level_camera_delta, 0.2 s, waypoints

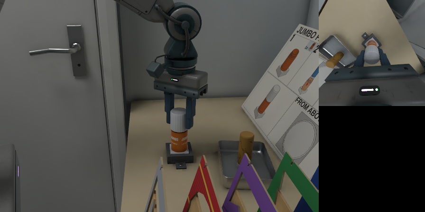R 41 322 635, -1 100 0, -83 -1 55, 40. Camera 1221, -1 41 91, 100 2 0

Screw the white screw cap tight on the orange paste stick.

R500501500499554500490
